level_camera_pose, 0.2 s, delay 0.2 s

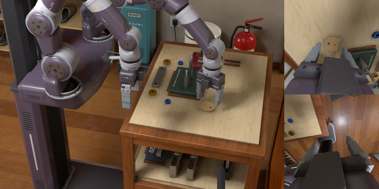R -45 968 1284, -1 100 0, -25 0 -97, 94. L 247 1108 1446, -1 100 0, -80 -1 60, 70. Base. Camera 1162, -1 60 80, 100 1 0
R489742571499600500475500403094 L562777612499600500420499560070 B500500500

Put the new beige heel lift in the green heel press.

L562785612499600500419500558070
